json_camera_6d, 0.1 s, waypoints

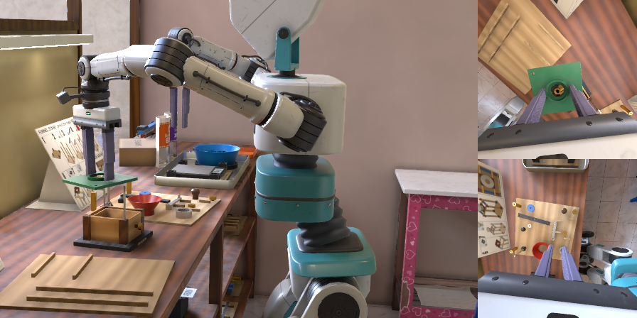R -182 -109 2102, -3 98 19, 97 8 -25, 22. L -342 35 1691, 1 98 20, -76 -12 64, 61. Base. Camera 573, 3 -98 -19
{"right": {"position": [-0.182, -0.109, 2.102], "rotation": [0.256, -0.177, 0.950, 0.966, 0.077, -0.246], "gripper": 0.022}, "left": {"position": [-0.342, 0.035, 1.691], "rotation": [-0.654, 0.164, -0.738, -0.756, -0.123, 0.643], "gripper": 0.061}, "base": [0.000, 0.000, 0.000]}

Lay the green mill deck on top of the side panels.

{"right": {"position": [-0.182, -0.109, 2.101], "rotation": [0.256, -0.173, 0.951, 0.966, 0.080, -0.245], "gripper": 0.022}, "left": {"position": [-0.331, 0.000, 1.743], "rotation": [-0.462, 0.180, -0.868, -0.887, -0.105, 0.450], "gripper": 0.047}, "base": [0.000, 0.000, 0.000]}
